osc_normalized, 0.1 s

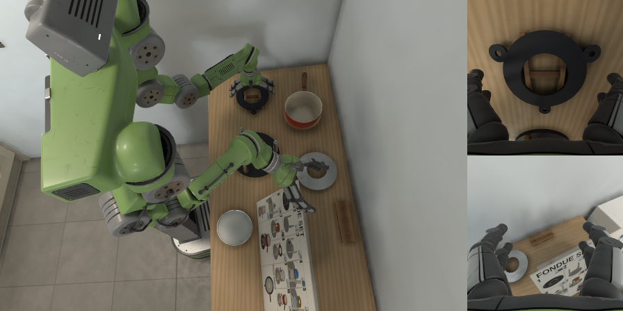R 457 -262 1119, 66 -48 -57, -59 -81 0, 121, tips 18 -68 147, 18 69 146, -18 68 147, -18 -68 147. L 410 337 800, 0 0 -100, 97 -22 0, 126, tips 18 98 130, 18 -97 132, -18 -97 132, -18 97 132. Base. Camera 258 -498 2040, -1 40 -91, 96 -24 -11

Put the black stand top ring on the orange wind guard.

[0.000, 0.000, 0.000, 0.000, 0.000, 0.000, -0.92, 0.000, 0.000, 0.000, 0.000, 0.000, 0.000, 0.000, 0.000, 0.000, 0.000, 0.000, 0.000, 0.001, -0.001, -0.045, 0.000, 0.000, 0.000, -1.00, 0.000, -0.022, 0.018, 0.000, 0.024, 0.018, 0.000, 0.030, 0.017, 0.000, -0.034, 0.020, 0.000, 0.000, 0.000]
